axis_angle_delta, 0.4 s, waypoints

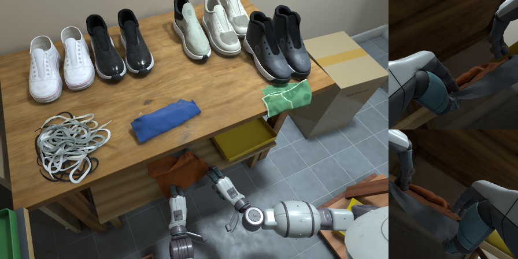R 737 46 362, 76 11 -64, 64 9 76, 66, tips 21 15 153, 30 102 154, 5 101 154. L 753 215 365, 79 -20 -58, -56 14 -81, 12, tips 22 -41 153, 30 -72 155, 6 -75 155. Base. Camera 342 345 1495, 50 -25 -83, -43 -90 1

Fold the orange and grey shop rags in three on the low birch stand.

right position: 0.0 0.0 0.0; rotation: 0.39 0.92 -0.08 0.3; gripper: 6.7; thumb: 0.0 0.0 0.0; index: 0.0 0.0 0.0; middle: 0.0 0.0 0.0
left position: 0.2 0.0 0.4; rotation: 0.38 0.92 -0.06 0.3; gripper: 0.0; thumb: 0.0 -0.9 0.0; index: 0.0 1.1 -0.1; middle: 0.0 1.0 0.0
base: 0.1 0.1 0.0
